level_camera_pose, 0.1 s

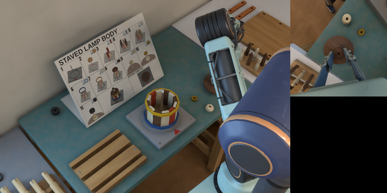R 324 1164 1020, 0 100 0, -99 0 -15, 39. Base. Camera 2028, 1 78 62, 100 -1 0
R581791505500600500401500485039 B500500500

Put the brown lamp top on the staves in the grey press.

R572780499500600500401500485028
